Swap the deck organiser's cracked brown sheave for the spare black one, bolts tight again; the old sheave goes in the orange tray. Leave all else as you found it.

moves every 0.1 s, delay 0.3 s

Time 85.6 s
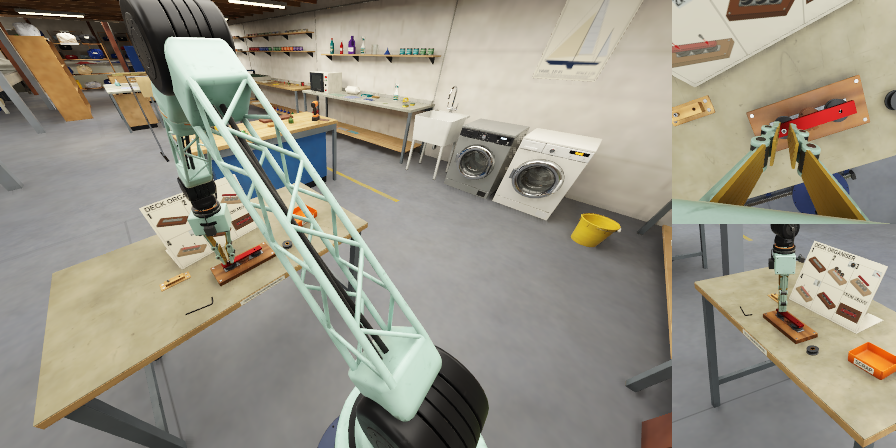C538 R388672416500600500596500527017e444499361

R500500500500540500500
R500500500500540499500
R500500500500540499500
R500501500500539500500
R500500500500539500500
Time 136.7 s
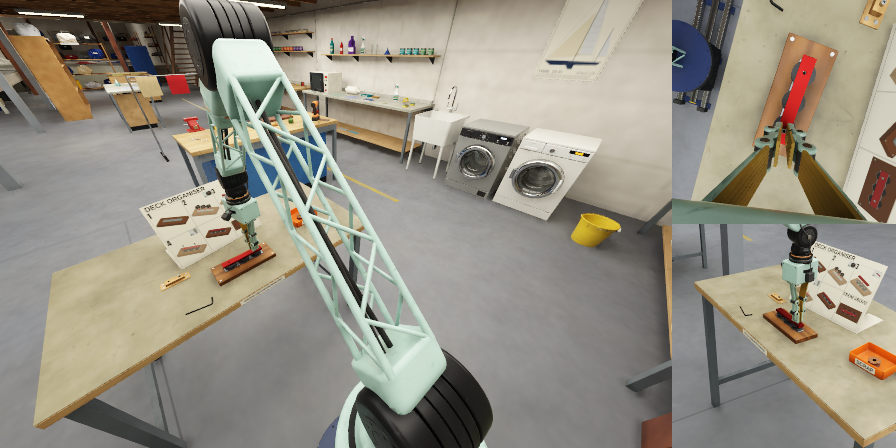C538 R410672435500600500425500566007e457499373

R500501500500540500500
R500501500499540500500
R501501500500538500500
R501501500500528500500
R501501500500517500510
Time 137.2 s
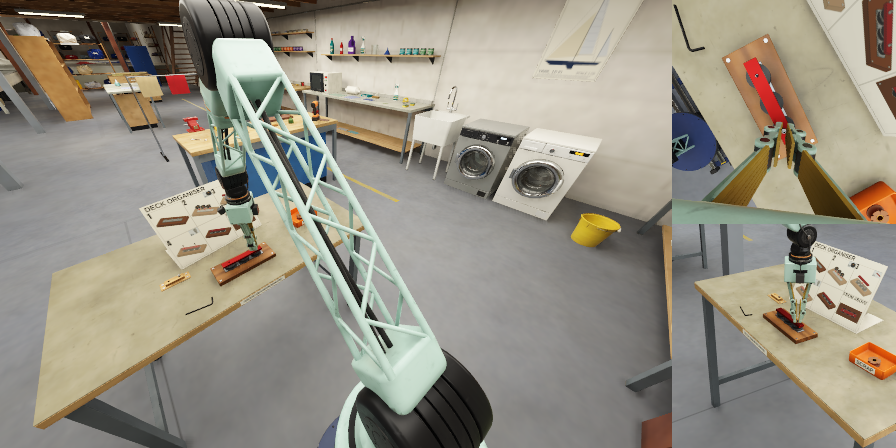C538 R410672435500600500493500600007e457499373

R500501500500509500509
hold
R500500500
R500499500500496500500
R500499500500482500500
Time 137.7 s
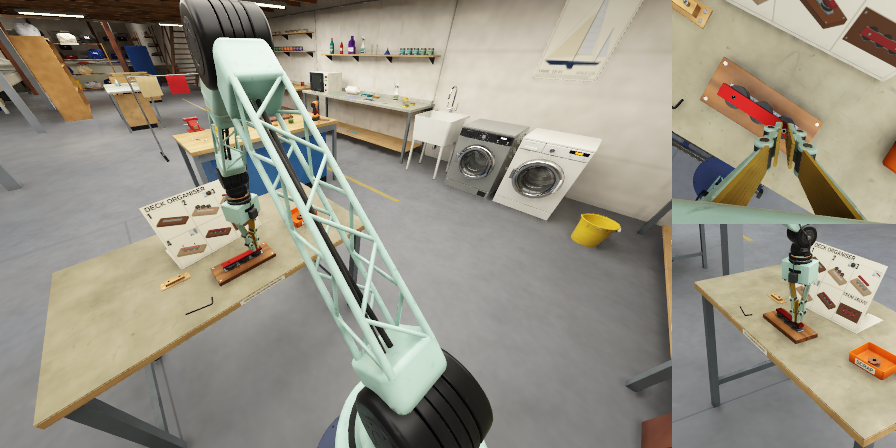C538 R410672435499600500539500592013e457499373

R500500500500468500500
R500500500500462500500
R500500500500461500500
R500500501500460500500
R500500501500460500500
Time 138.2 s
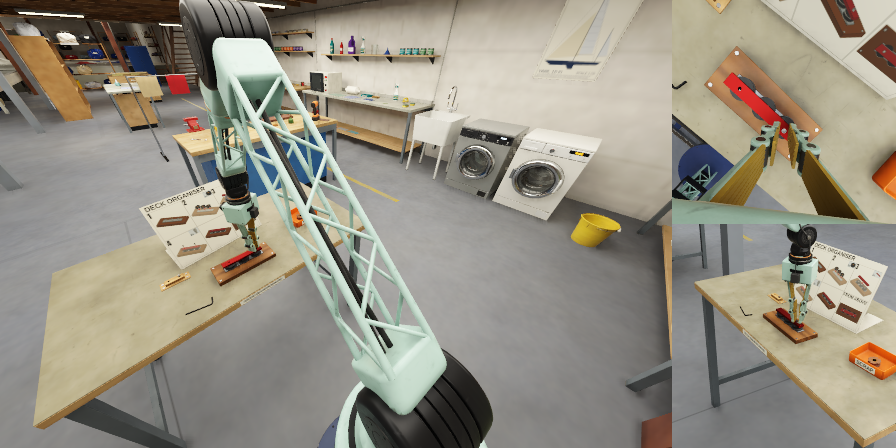C538 R410672435500600500514500599017e457499373

R500500500500460500500
R500500499500461500500
R500500500500461500500
R500500500500461500500
R500500500500461500500
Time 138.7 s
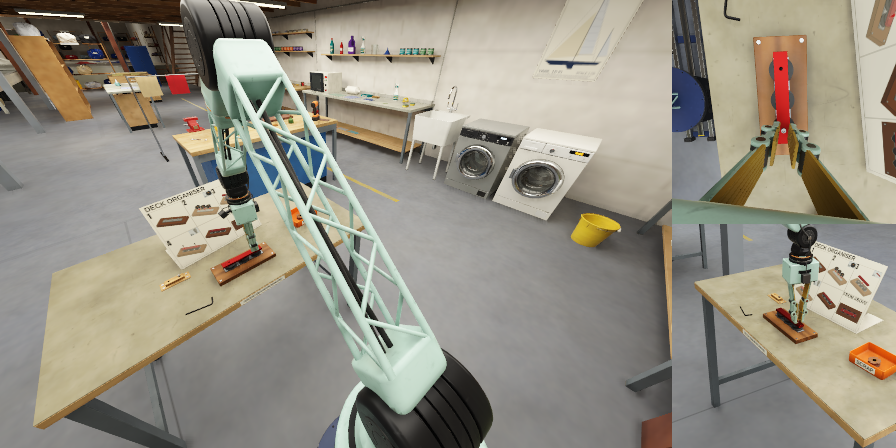C538 R410672435499600500441500581017e458499373

R500500500500461500500
R500501500500461500500
R500500500500461500500
R500500500501460500500
R500500500501460500500
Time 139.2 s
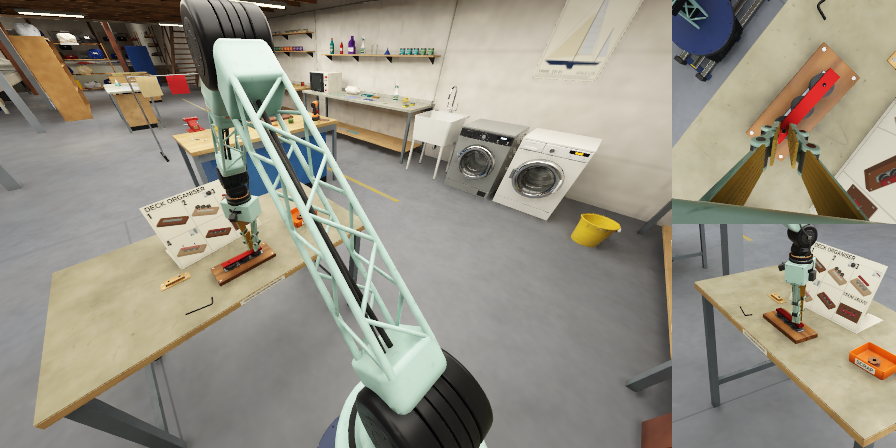C538 R410672435499600500402500518017e458499373

R500500500500461500500
R500500500500461500500
R500500500500461500500
R500500500500461500500
R500500500500460500500
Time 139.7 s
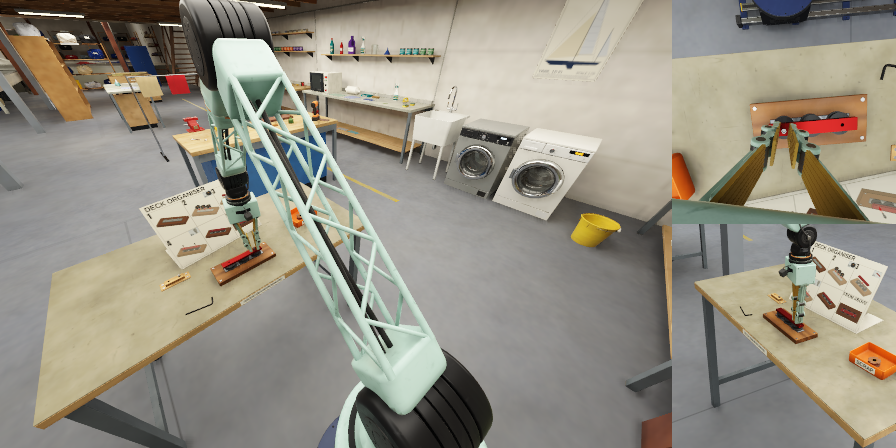C538 R410672435500600500417500445017e457499373

R501500500500461500500
R500500500500461500500
R500500500500461500500
R500500500500460500500
R500500500501460500500
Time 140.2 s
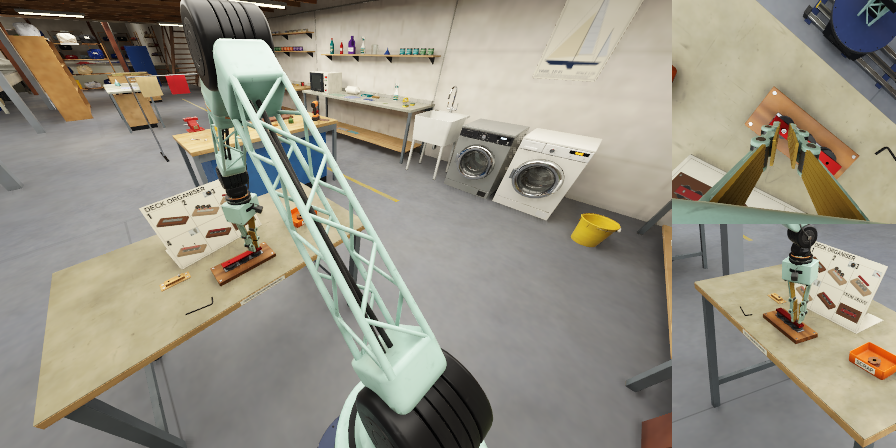C538 R410672435500600500478500403017e458499373

R500500500501461500500
R500500500500461500500
R500500500500461500500
R500500500500461500500
R500500500500461500500
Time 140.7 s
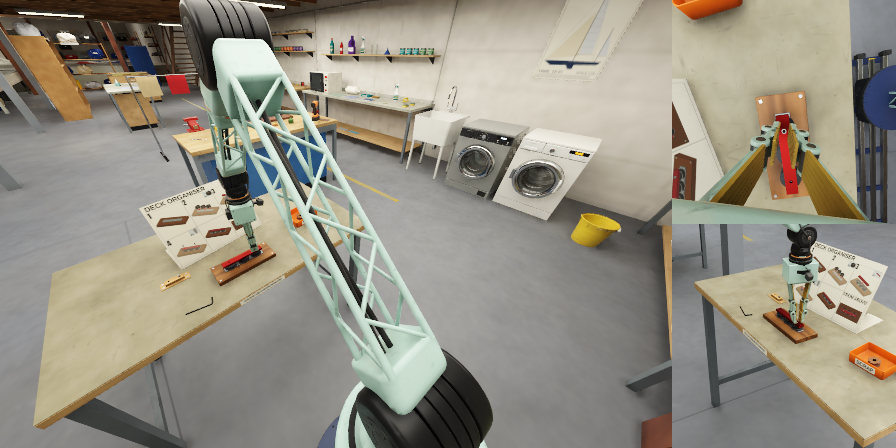C538 R410672435500600500552500414017e457499373

R500500500500461500500
R500500500500461500500
R500500500500465500500
R500500500500476500500
R500500500500487500500
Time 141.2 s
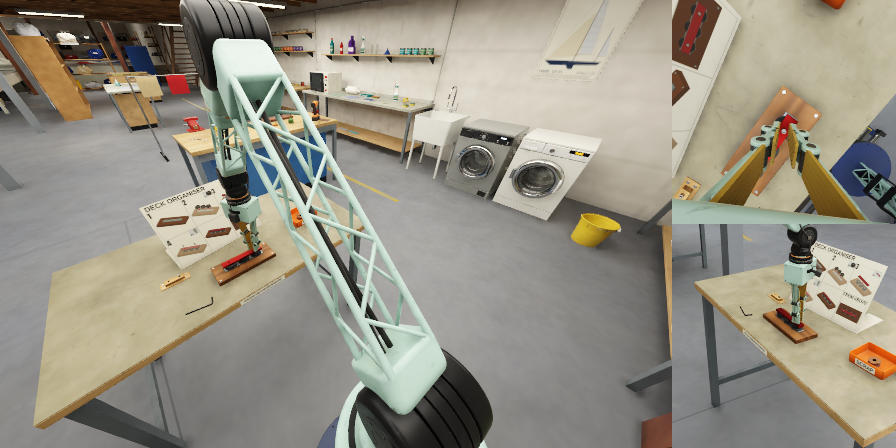C538 R410672435500600500596500473017e457499373

R500500500500495500500
hold
hold
R500499500500500500483
hold
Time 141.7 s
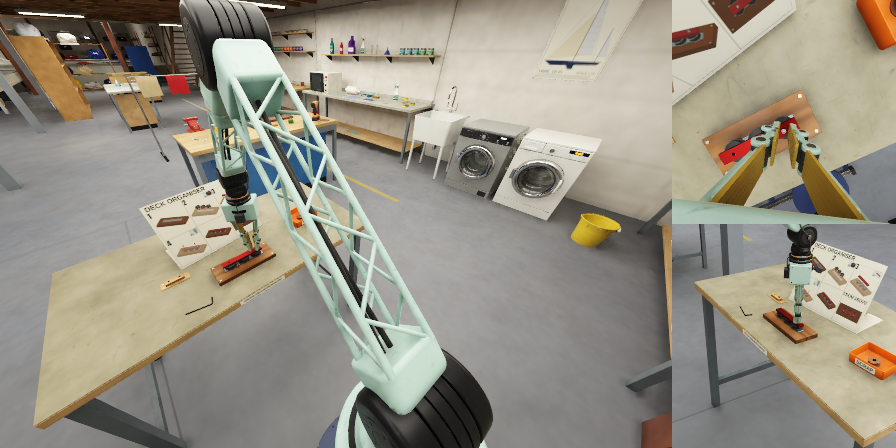C538 R410672435500600500599500513017e457499373

hold
hold
hold
hold
hold
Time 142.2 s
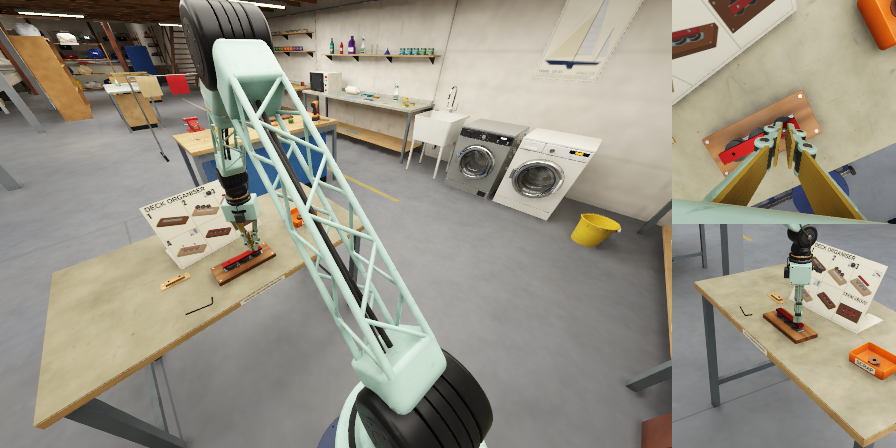C538 R410672435500600500599500513008e457499373

hold
R500500500500517500500
R500500500500534500500
R500500500500540500500
R500500500500540500500
R500500500500539500500
R500500500500539500500
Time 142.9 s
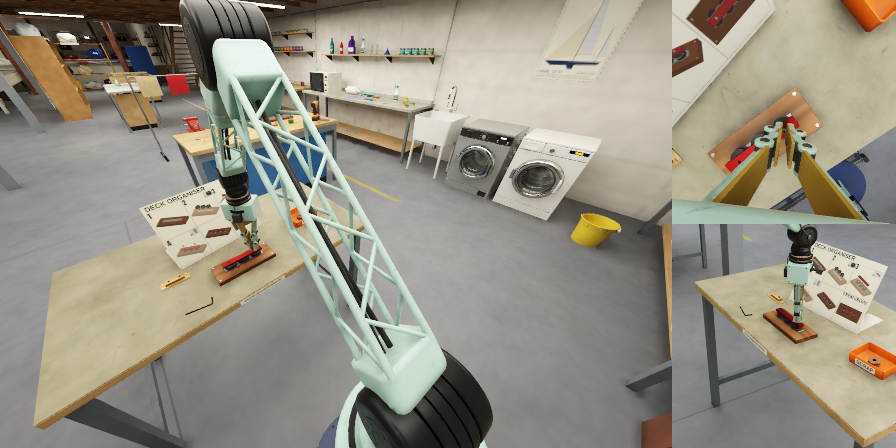C538 R410672435500600500599500488007e457499373

R500500500500539500500
R500500500500540500500
R500500500500540500500
R500500500500539500500
R500500500500539500500
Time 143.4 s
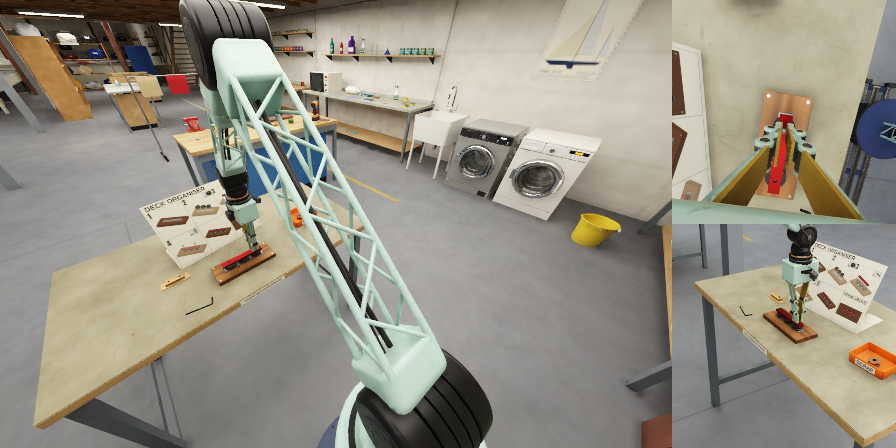C538 R410672435500600500563500423007e457499373

R500500500500539500500
R500500500500539500500
R500500500500540500500
R500500500500539500500
R500500500500539500500
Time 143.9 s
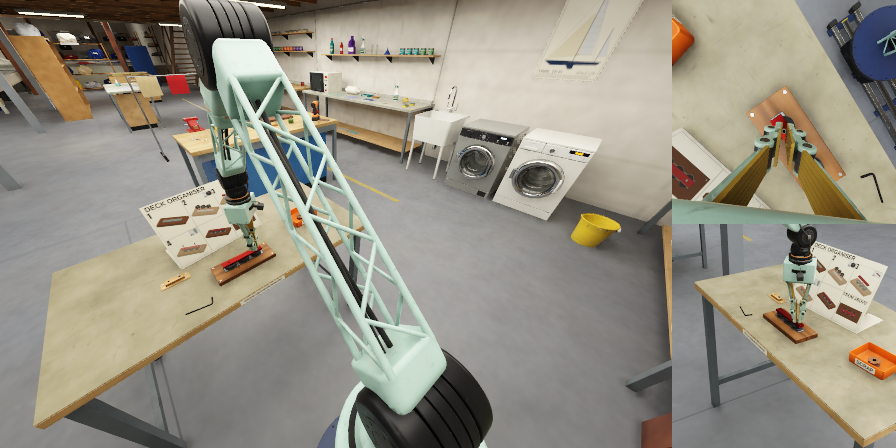C538 R410672435500600500492500400007e457499373

R500500500500539500500
R500500500500540501500
R500500500500540501500
R500500501500539500500
R500500501499539500500
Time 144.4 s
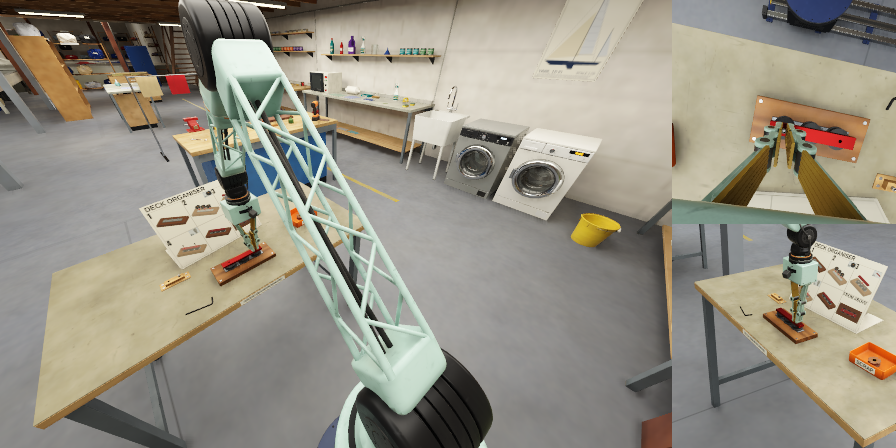C538 R410672435500600500425500433007e457499373

R500500500500539500500
R500500500501540500500
R500500500500540500500
R500500501499539500500
R500500500500539500500
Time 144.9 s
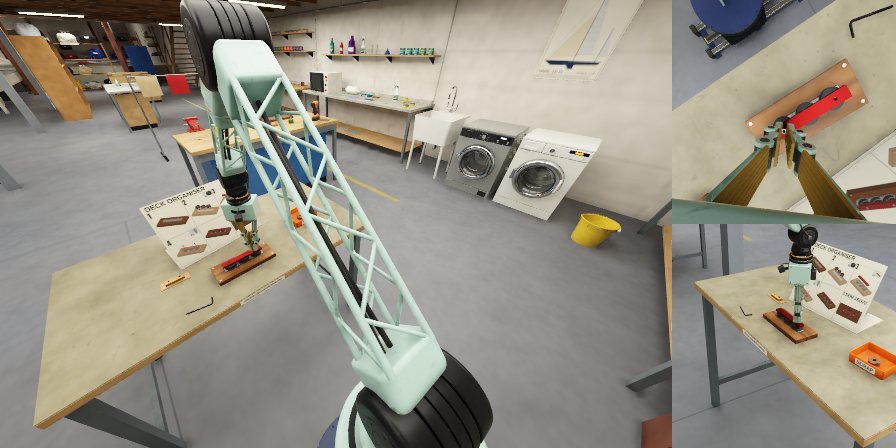C538 R410672435500600500400500504007e457499373

R501500500501539500500
R501500500500539500500
R500501500499539501500
R500501500500540500500
R501501500500540500500
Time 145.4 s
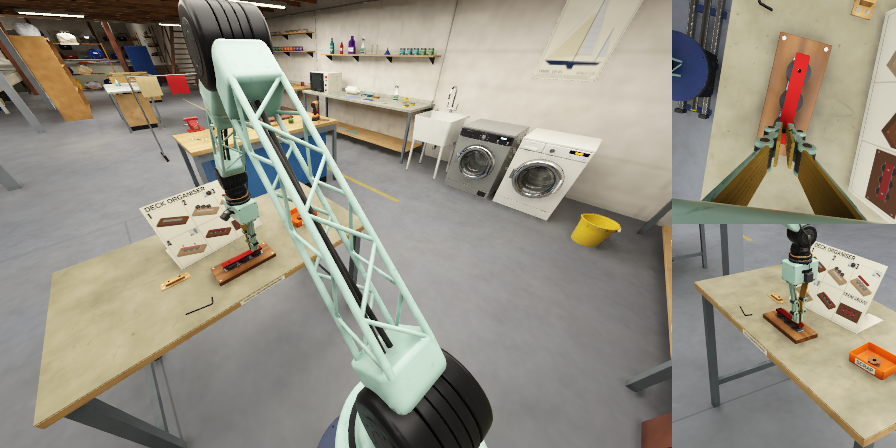C538 R410672435500600501430500572007e457499373

R501501500500540500500
R500500500499539500500
R500500500500534500500
R501500500500524500500
R500500500500514500510
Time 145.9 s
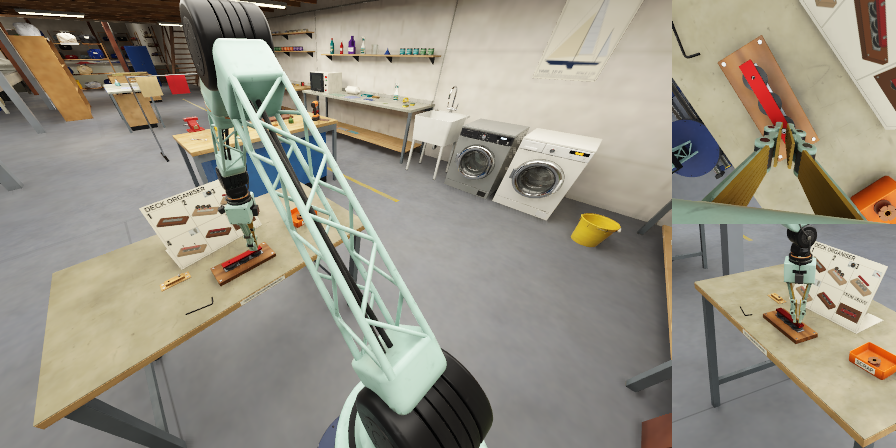C538 R410672435499600500500500600007e457499373

R500500500499506499509
hold
R500501500500499500500
hold
R500500500
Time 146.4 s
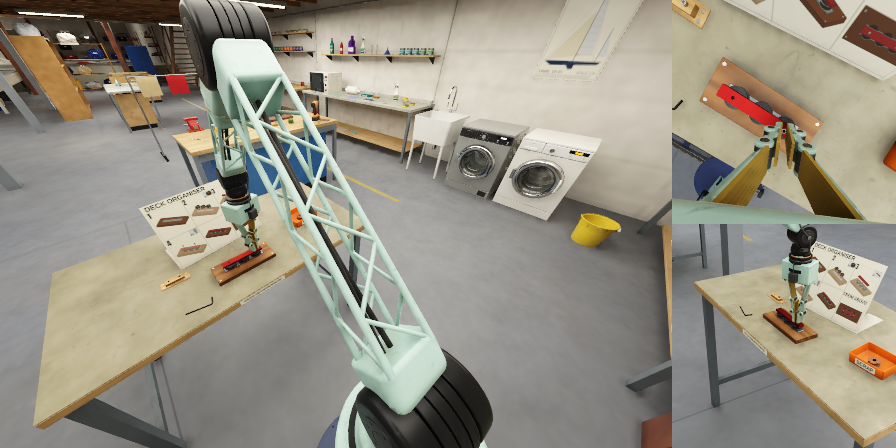C538 R410672435500600500539500592011e457499373

R500499500500492500500
R500499500500477500500
R500500500500465500500
R500501500500460500500
R500500500500460500500
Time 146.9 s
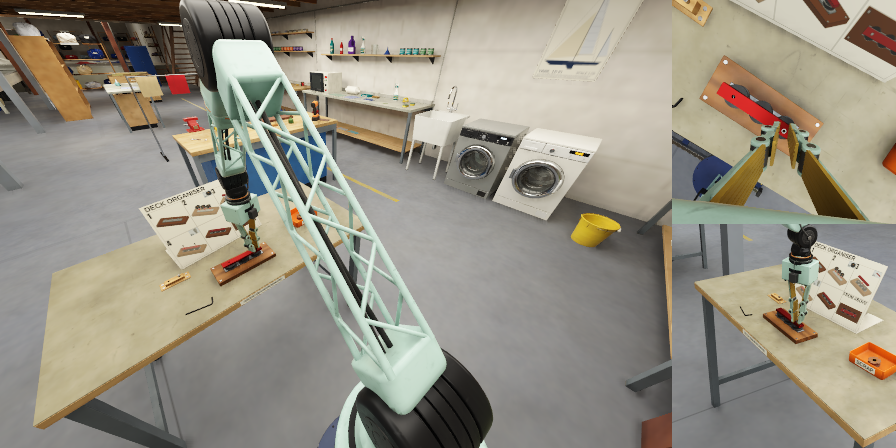C538 R410672435500600500534500594017e457499373

R500500500500460500500
R500500500500461500500
R500500500500461500500
R500500500500461500500
R500500500500460500500
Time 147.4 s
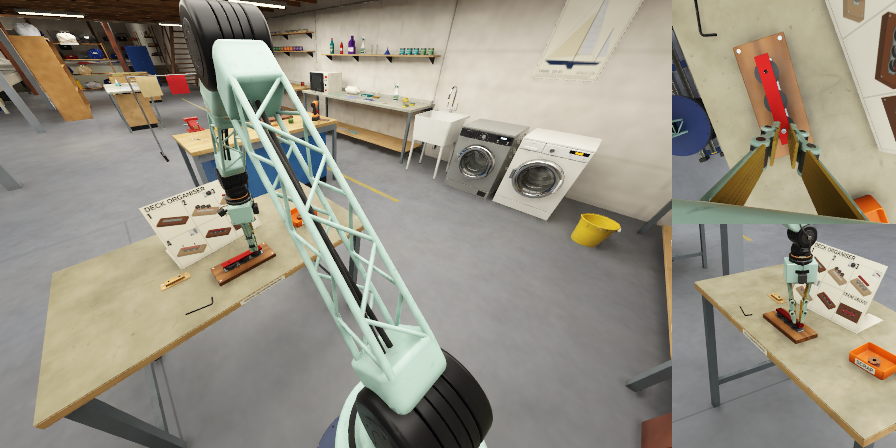C538 R410672435500600500462500593017e457499373

R500500500500460500500
R500500500500461500500
R501500500500461500500
R500500500500460500500
R500500500500461500500
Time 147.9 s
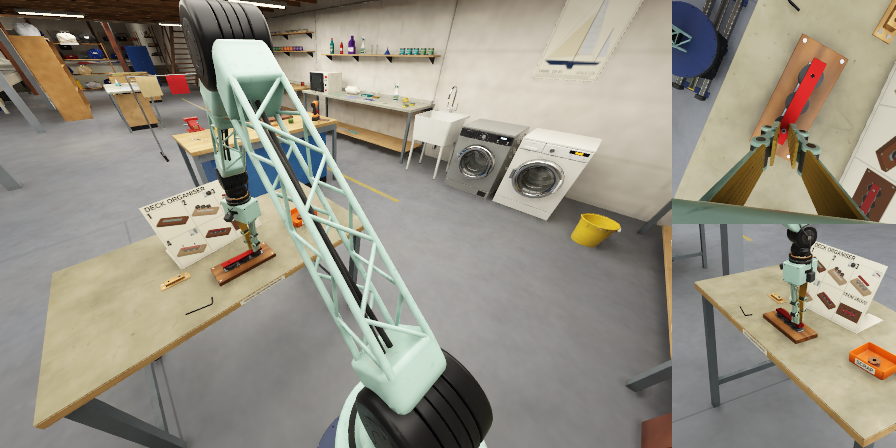C538 R410673435500600500409500541017e457499373

R500500500500461500500
R500500500500460500500
R500500500500460500500
R500500500500461500500
R500500500500461500500
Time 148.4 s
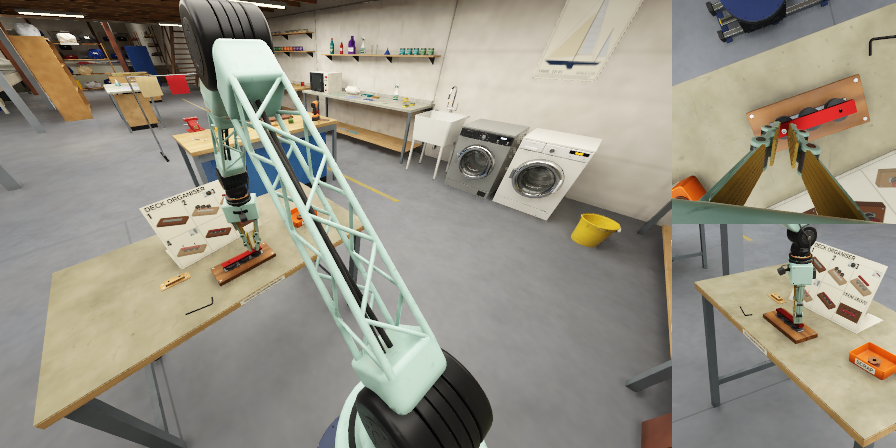C538 R410673435500600500406500467017e457499373

R500500500500461500500
R500500500500461500500
R500500500500461500500
R500500500500461500500
R500500500500461500500
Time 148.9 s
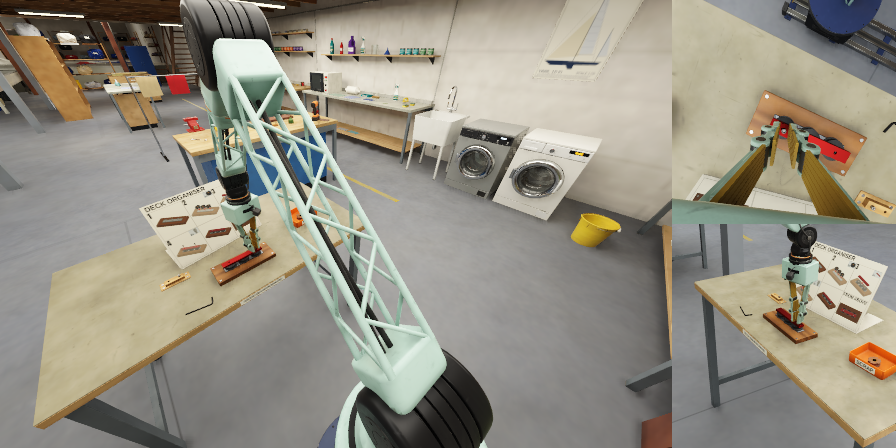C538 R410672435500600500455500411017e457499373

R500500500500461500500
R500500500500460500500
R500500500500461500500
R500500500500461500500
R500500500500461500500
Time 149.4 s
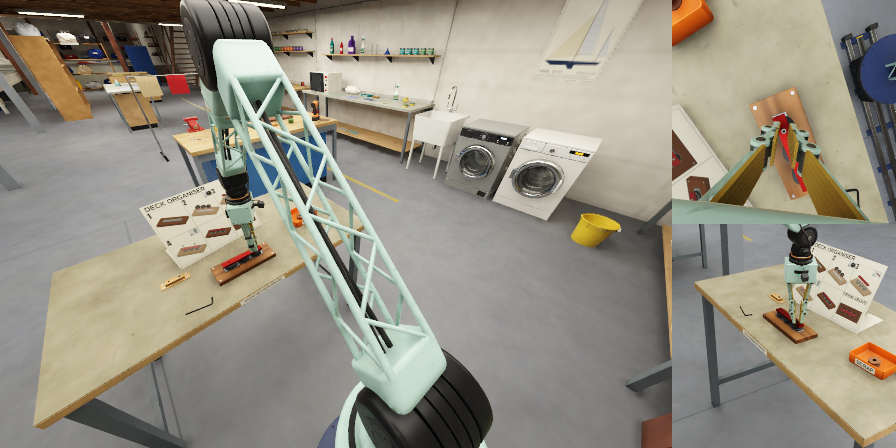C538 R410673435500600500529500404017e457499373

R500500500500460500500
R500500500500461500500
R500500500500461500500
R500500500500461501500
R500500500500469501500
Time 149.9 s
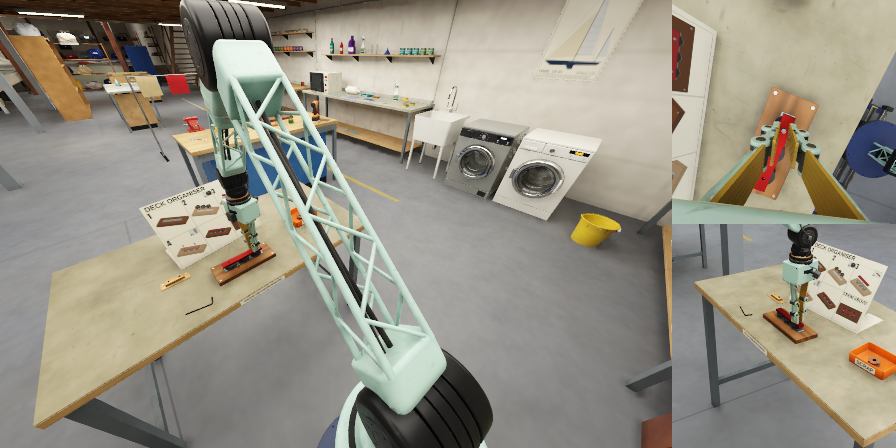C538 R410673435500600500587500451017e457500373

R501500500500481500500
R500500500500491500500
R500500500500497500500
hold
R500500501500500500483
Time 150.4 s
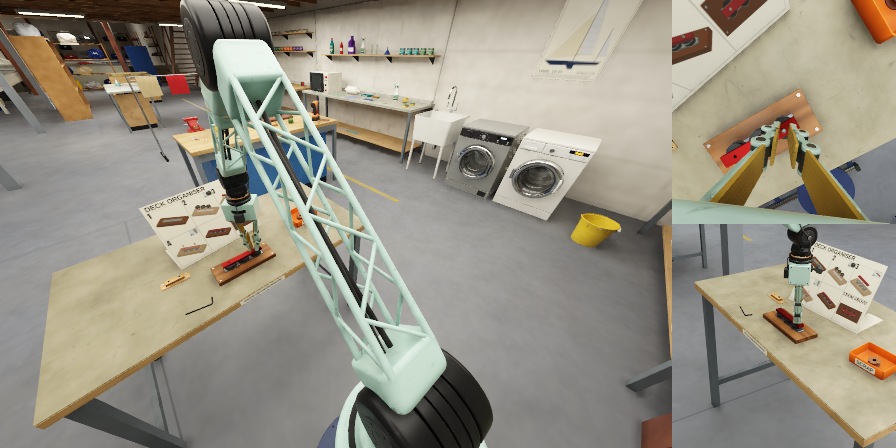C538 R410672435500600500599500510017e457499373

hold
R500500500
hold
hold
hold
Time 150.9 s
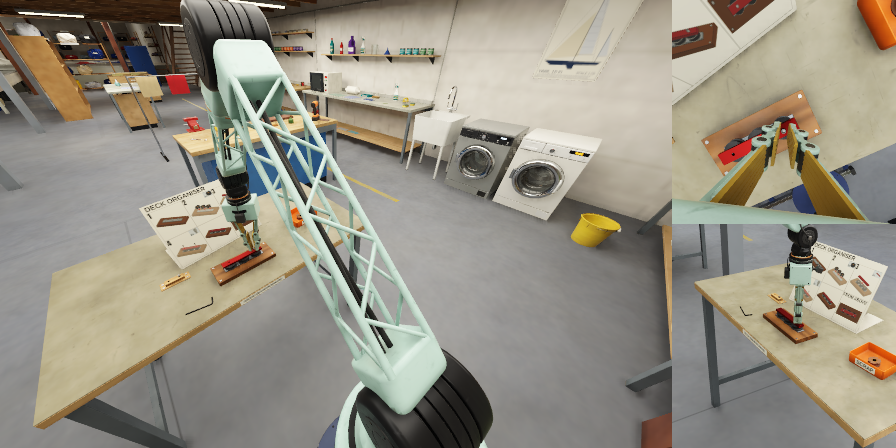C538 R410672435500600500599500513009e457499373

R500500500500517500500
R500500500500534500500
R500500500500540500500
R500500500500540500500
R500500500500539500500
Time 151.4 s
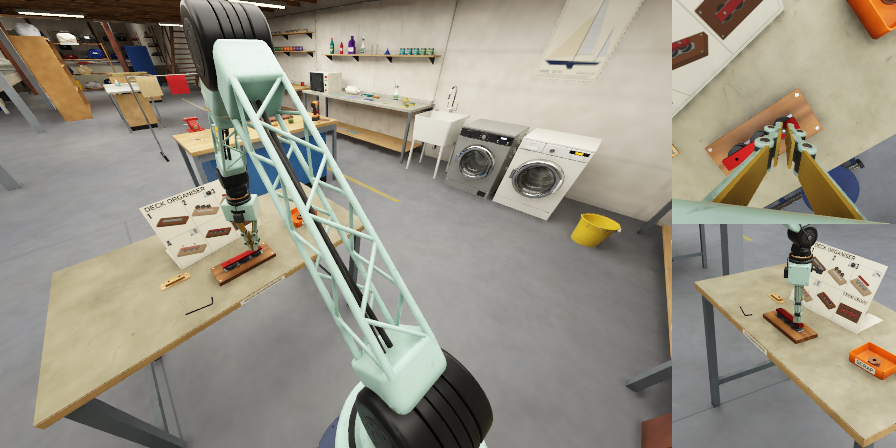C538 R410672435500600500600500495007e457499373

R500500500500539500500
R500500500500539500500
R500500500500539500500
R500500500499540500500
R500500500499540500500
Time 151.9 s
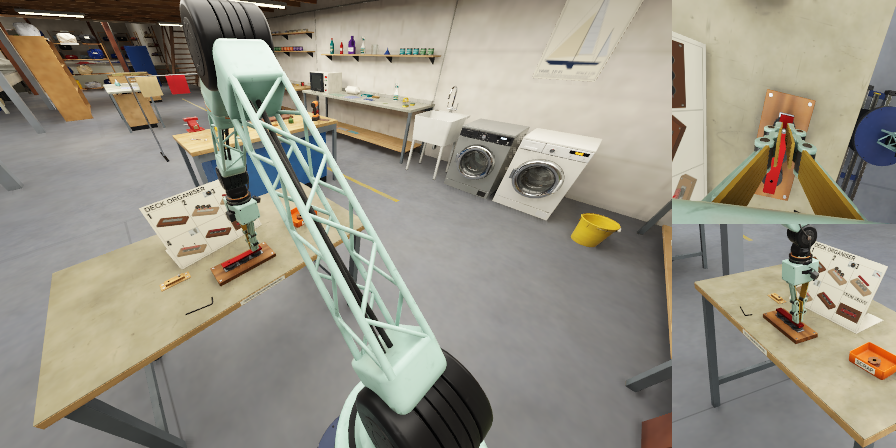C538 R410672435500600500569500427007e457499373

R500500500500539500500
R500500500501539500500
R500500500500540500500
R500500500499539500500
R500500500499539500500
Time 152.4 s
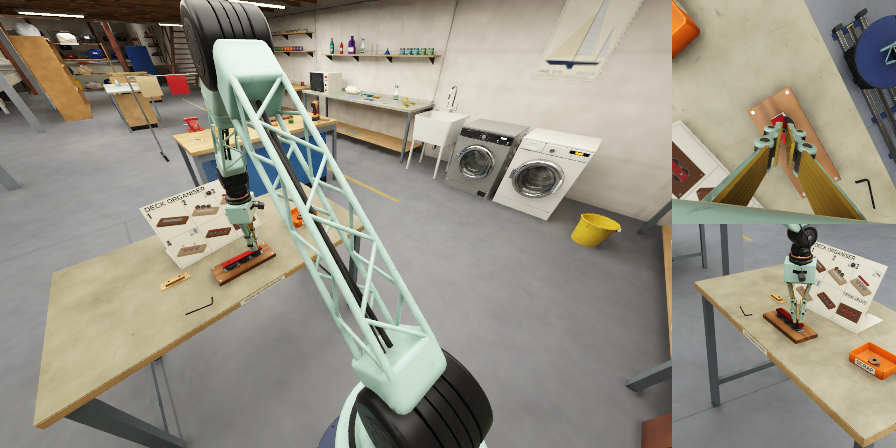C538 R410672435500600500500500400007e457499373

R500500500500539500500
R500500501501539500500
R500501501500540500500
R500501501500540500500
R500501501500539500500
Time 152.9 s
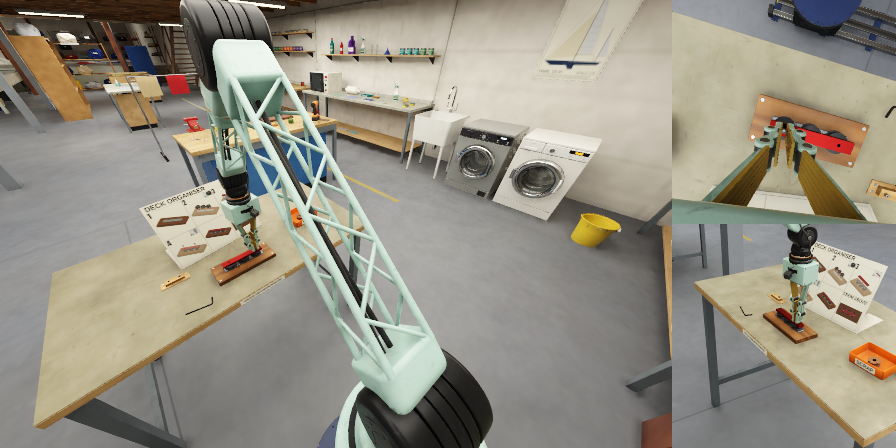C538 R410673435500600500431500428007e457499373

R500500501501539500500
R500500501500539500500
R500500501500539500500
R500501501500539500500
R501500501501540500500
